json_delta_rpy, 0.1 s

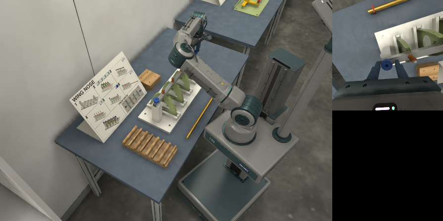R -156 -528 191, 0 0 -100, 99 13 0, 42. Base. Camera 829 341 1255, -41 -47 -78, -75 66 0

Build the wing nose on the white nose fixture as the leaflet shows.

{"arm": {"position": {"x": 0.5, "y": 0.2, "z": 0.1}, "rotation": {"roll": 0.0, "pitch": 0.1, "yaw": 9.2}}}
